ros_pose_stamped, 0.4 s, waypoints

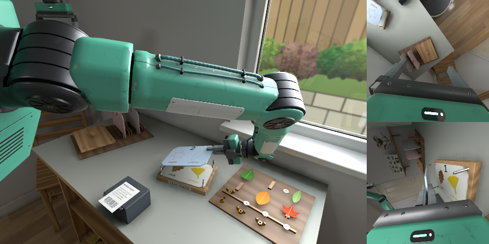R 459 -568 130, 39 87 -31, -13 -28 -95, 3. L 606 19 541, 0 0 -100, 0 100 0, 110. Base. Camera -252 -444 614, 90 -1 -45, -1 -100 1
right_pose: {position: {x: 0.4595, y: -0.5685, z: 0.1303}, orientation: {x: -0.790, y: 0.170, z: -0.122, w: 0.576}}
right_gripper: {position: 0.0029}
left_pose: {position: {x: 0.6065, y: 0.0186, z: 0.5407}, orientation: {x: 0.000, y: -1.000, z: -0.001, w: 0.001}}
left_gripper: {position: 0.1100}
base: {forward: 0.0000, left: 0.0000, turn_left: 0.000}

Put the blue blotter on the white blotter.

right_pose: {position: {x: 0.4597, y: -0.5678, z: 0.1201}, orientation: {x: -0.790, y: 0.169, z: -0.122, w: 0.576}}
right_gripper: {position: 0.0002}
left_pose: {position: {x: 0.6063, y: 0.0187, z: 0.5408}, orientation: {x: 0.000, y: -1.000, z: -0.002, w: 0.001}}
